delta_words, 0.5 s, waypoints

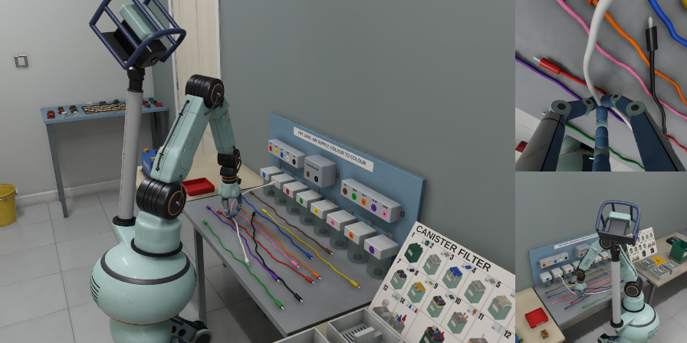R -111 836 1629, 0 100 0, 63 0 -77, 3, tips 0 -10 144, 9 3 146, -7 6 147. Base. Camera 871, 0 37 93, 100 0 0

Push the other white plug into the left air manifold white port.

R left 30 up 1 away 59 ccw 15 open 53t500537468i455476445m543474443 B500500500
